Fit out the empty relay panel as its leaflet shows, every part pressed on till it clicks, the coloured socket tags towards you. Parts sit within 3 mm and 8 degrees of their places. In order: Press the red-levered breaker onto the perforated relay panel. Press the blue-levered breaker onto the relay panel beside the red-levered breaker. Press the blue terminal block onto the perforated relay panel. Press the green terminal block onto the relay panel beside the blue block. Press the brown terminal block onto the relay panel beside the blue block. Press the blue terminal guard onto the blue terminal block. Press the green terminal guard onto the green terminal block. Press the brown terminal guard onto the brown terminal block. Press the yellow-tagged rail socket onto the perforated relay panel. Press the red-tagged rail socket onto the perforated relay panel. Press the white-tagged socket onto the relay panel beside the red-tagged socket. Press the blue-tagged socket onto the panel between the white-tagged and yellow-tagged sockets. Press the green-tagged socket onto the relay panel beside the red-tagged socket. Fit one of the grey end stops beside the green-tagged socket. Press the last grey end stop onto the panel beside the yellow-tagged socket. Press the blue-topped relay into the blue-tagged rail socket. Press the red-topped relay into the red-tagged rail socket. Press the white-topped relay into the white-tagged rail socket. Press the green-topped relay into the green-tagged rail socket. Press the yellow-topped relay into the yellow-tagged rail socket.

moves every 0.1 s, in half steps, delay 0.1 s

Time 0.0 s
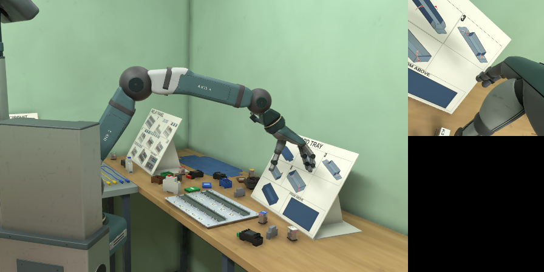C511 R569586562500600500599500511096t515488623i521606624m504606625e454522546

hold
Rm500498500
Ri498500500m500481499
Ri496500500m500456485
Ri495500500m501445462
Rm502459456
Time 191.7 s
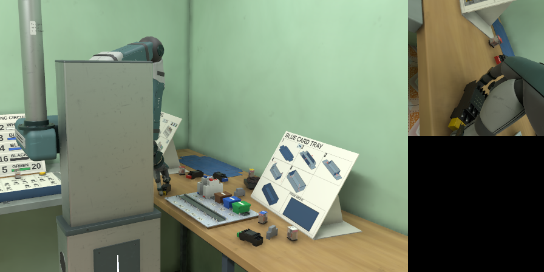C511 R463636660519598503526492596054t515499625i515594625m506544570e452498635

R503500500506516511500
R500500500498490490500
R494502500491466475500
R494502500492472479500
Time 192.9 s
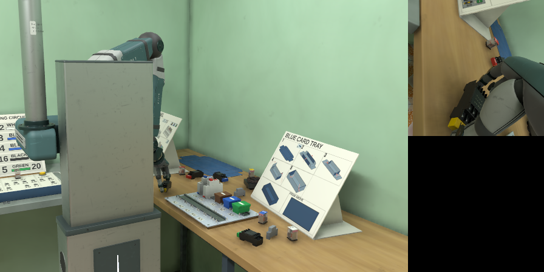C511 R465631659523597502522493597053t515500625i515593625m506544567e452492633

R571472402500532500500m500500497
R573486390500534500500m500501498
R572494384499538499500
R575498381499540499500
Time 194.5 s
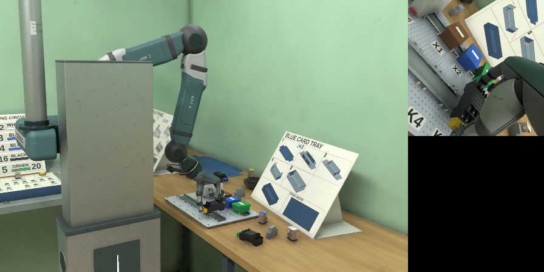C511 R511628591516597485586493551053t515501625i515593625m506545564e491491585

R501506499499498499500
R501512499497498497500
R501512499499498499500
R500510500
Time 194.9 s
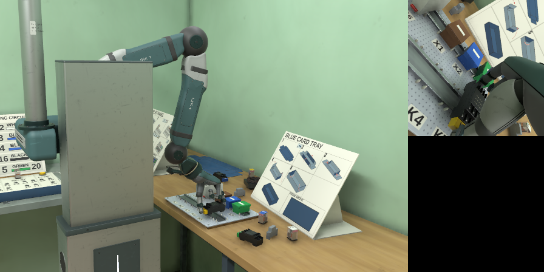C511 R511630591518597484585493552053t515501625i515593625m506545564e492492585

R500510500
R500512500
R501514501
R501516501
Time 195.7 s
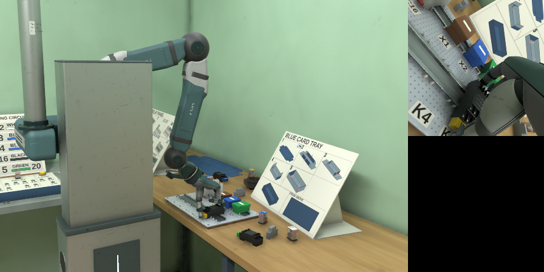C511 R511633591518597484585493552053t515500625i515592625m506545564e493496585

R503502500
R501492501
R501492501
hold
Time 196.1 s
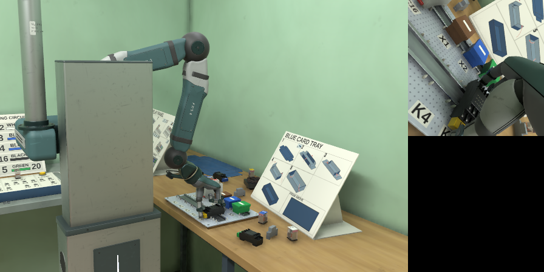C511 R511633591518597484585493552053t516500625i515592625m506545564e493496585

hold
R501500501t501533498i502469498m500500499
R501506501t501535497i502468497
R500514500i502468497
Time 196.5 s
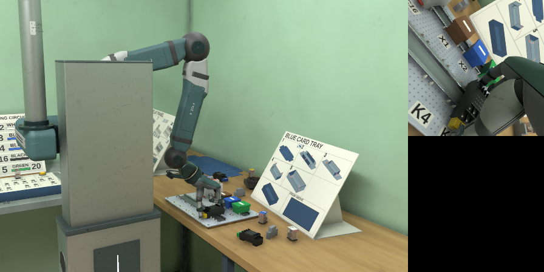C511 R511633591518597484585493552053t516500625i516592626m506545563e493496585

R500522500
R500522500
R501516501
R503502500
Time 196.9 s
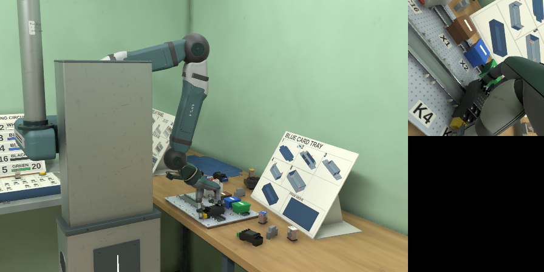C511 R511634591518597484585492552053t514500624i515592625m506545563e494497585

R501490501
R500490500
hold
hold
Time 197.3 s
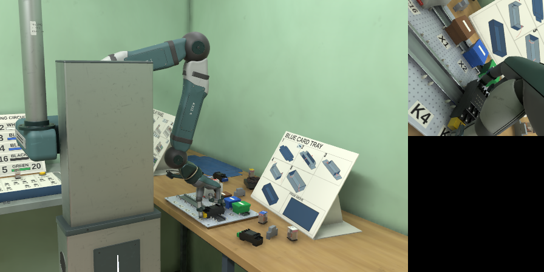C511 R511633591518597484585493552053t516500624i516591625m506545563e493496585

hold
R500484500t500532498i501470498
R500476500t500530499i501473499
R500476500t500529499i501474499
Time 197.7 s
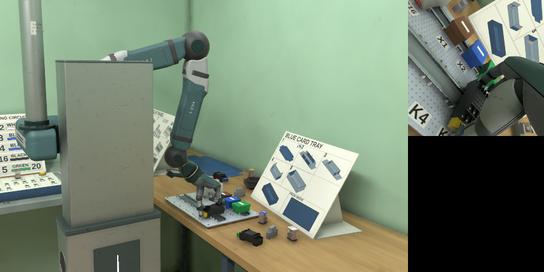C511 R511631591518597484585493552053t515500624i516591625m506545563e493495585

R499484501t501527499i501475499
Rt501526499
Ri501476499
R499500499t501525500i501476500
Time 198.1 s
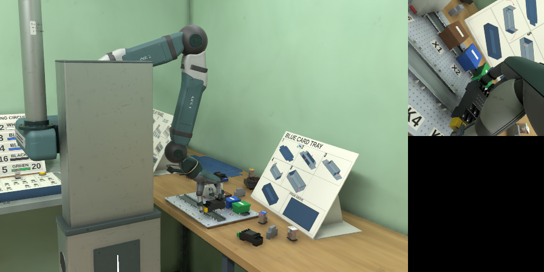C511 R511628591518597484585493552053t515500624i515592625m506545563e491491584

hold
Rt501524500i501477500
R500508500500502503500
R500516500500502506500
R500516500
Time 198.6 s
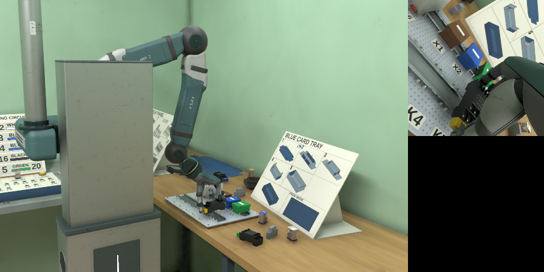C511 R511629591516597484585494552053t515501625i515592625m506545563e492491584

R500512500
R500510500
R500510500
R500512500
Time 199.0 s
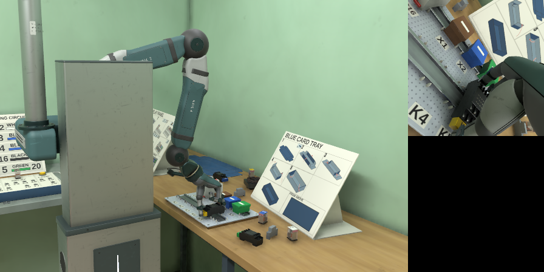C511 R511632591515598484586495551053t515500625i515592625m506545563e492494585

R500516500
R500522500
R500526500
R500522500
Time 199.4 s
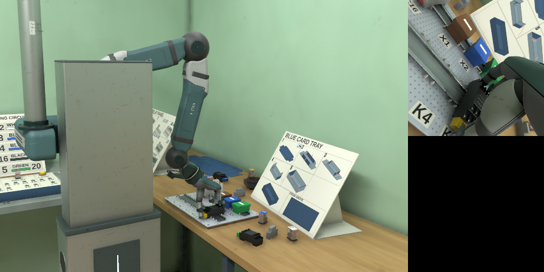C511 R511634591516597484586495551053t514500624i514592625m506545563e493496585

R500516500
R500504500
R500492500
R500490500
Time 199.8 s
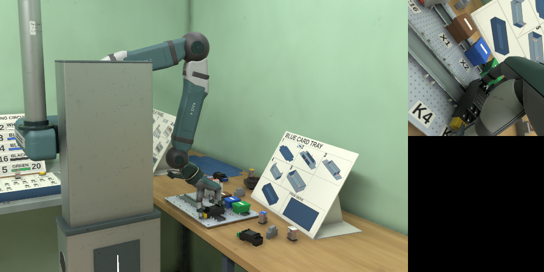C511 R511634591515598484586495551053t515500624i515592625m506545563e493496585

hold
hold
hold
R500500500t501532498i502469498
R500506500t501534497i502467497
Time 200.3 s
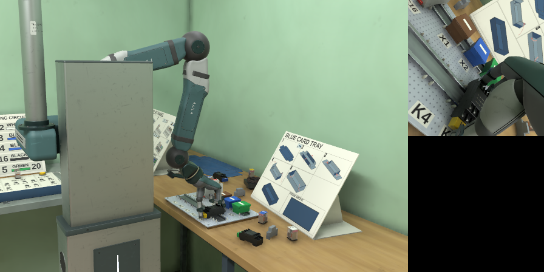C511 R511634591515598484586495551053t515500625i515592626m506545563e493495585

R500514500t501535497
R500522500
hold
hold
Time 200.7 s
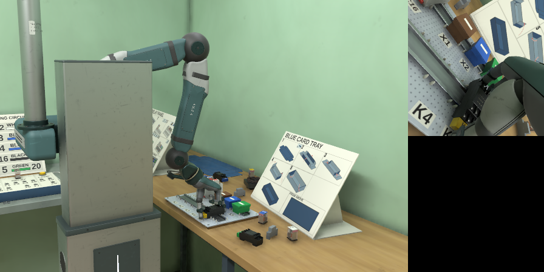C511 R511634591516597484586495551053t514500624i515592625m506545563e493496585

R499504501
R499492501
R500492500
R500492500
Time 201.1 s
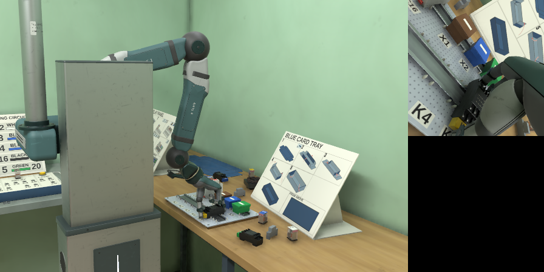C511 R511634591515598484586495551053t515500624i515592625m506545563e493496585

hold
hold
R499484501t501532498i502470498
R499476501t501530499i501472499
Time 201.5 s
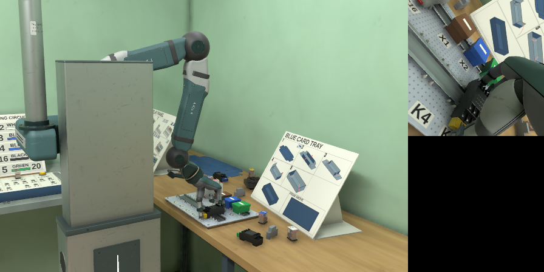C511 R511633591515598484586495551053t515500624i516592625m506545563e493495585

R499474499t501529499i501474499
R499484499t501527499i501475499
R500492500t501526499
Ri502476500
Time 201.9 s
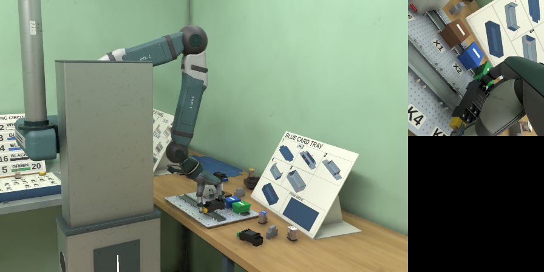C511 R511629591515598484586495551053t515501624i515592625m506545563e491491584

Rt501525500
Ri501476500
Rt501529499i501471499
R501506501499500507500t502540495i502460495
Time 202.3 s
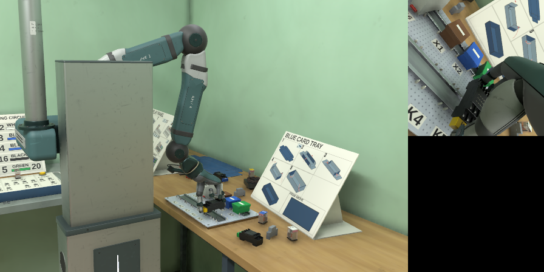C511 R511629591515598484586495551053t515501625i516592626m506545563e491490584

R503510500497502511500t502542494i503459494
R503510500t502543494i503458494
R500510500
R500510500
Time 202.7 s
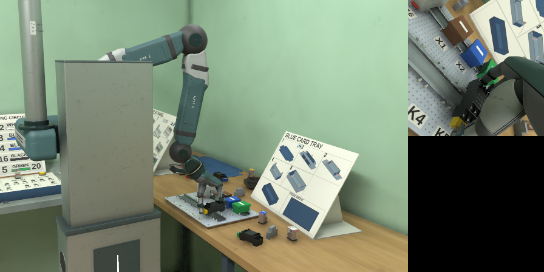C511 R511631591510598483586500551052t515501625i515592625m506545563e491490584

R500510500
R500510500
R500510500
R500512500
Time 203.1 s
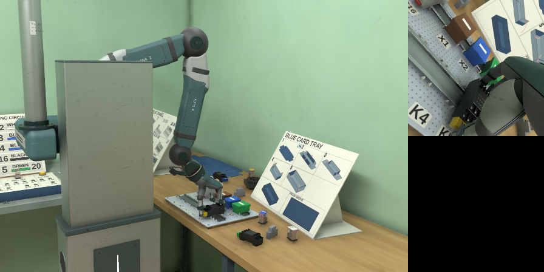C511 R511633591510598483586500551052t515501625i515592625m506545563e492493584

R500516500
R500520500
R500520500
R500520500
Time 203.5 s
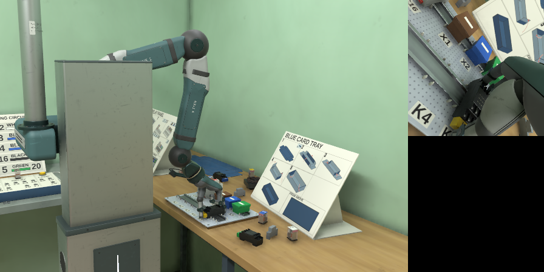C511 R511634591511598483586499551052t514501624i514592625m506545563e493494585

R500520500
R500520500
R500520500
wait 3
R500514500
R500508500
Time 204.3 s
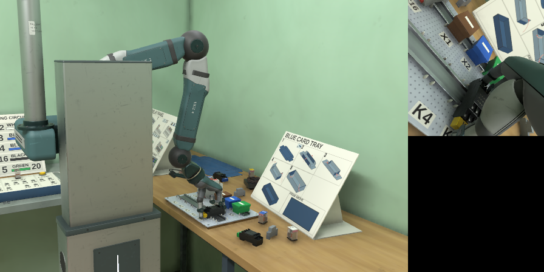C511 R511635591511598483586499551052t514501624i514592625m506545563e493495585

R500504500
R500500500
hold
hold
